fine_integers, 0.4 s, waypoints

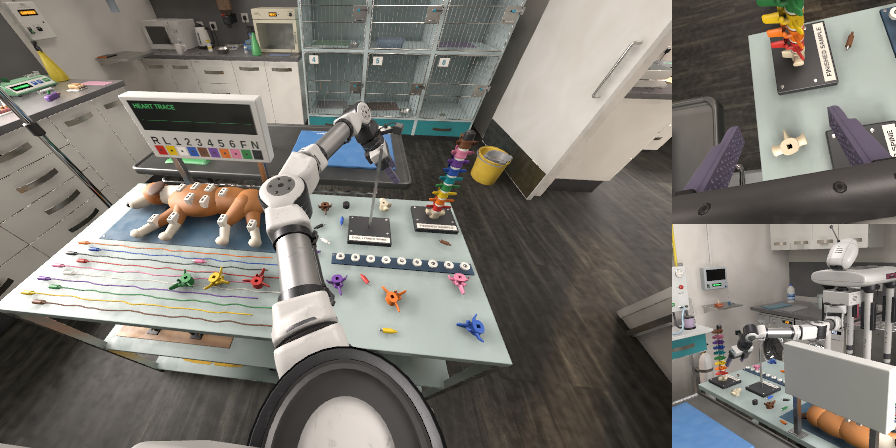R 916 -122 178, 2 -62 -79, -100 -4 1, 84. Base. Camera 250 8 606, 69 7 -72, 10 -100 0
91631,-12245,17844,18813,-18009,6401,8400,0,0,0

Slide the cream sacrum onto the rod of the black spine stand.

93357,-9879,9094,19653,-15773,8082,8400,-23,-8,0
